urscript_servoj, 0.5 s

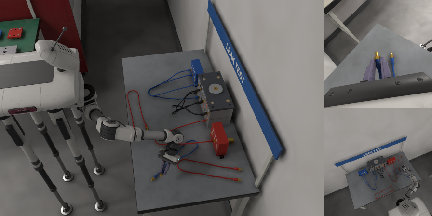R joints 72 113 -115 83 -91 98 136, 628 -440 96, -42 -48 -77, -76 65 0, 15. Torso joints 634. Base. Camera 513 -1250 1621, 9 64 -76, 99 -16 -2
servoj([1.2483, 1.9654, -2.0155, 1.4533, -1.5926, 1.7070, 2.3687])
rq_move(219)
set_torso([0.634])
set_base([0.000, 0.000, 0.0000])

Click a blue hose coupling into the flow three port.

servoj([1.4377, 1.9517, -1.7531, 1.6612, -1.8718, 1.6418, 1.9653])
rq_move(255)
set_torso([0.635])
set_base([0.000, 0.000, 0.0001])
